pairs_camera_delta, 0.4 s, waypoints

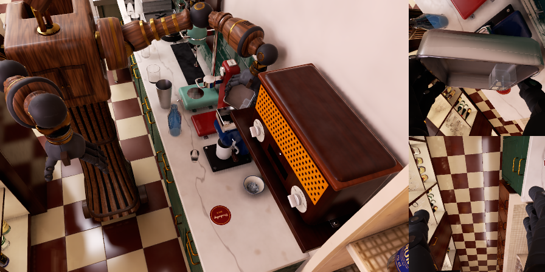R -350 93 855, -4 63 77, 95 -22 24, 126, tips 0 -75 145, 23 74 147, 0 74 147, -23 74 147. L 149 -166 1278, -31 52 80, 87 49 2, 105, tips 0 63 145, 23 -60 146, 0 -60 146, -23 -52 147. Camera 1297, 4 -63 -77

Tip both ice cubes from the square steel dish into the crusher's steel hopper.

R: position x=-1 y=+0 z=-1 rotation rx=+0.0 ry=+0.0 rz=+0.0 | L: position x=+5 y=-5 z=+12 rotation rx=+10.2 ry=+10.7 rz=+9.6 grip=-15 thumb thumb_x=+0 thumb_y=-15 thumb_z=+2 index index_x=+0 index_y=+7 index_z=+1 middle middle_x=+0 middle_y=+9 middle_z=+1 ring ring_x=+0 ring_y=+3 ring_z=+0
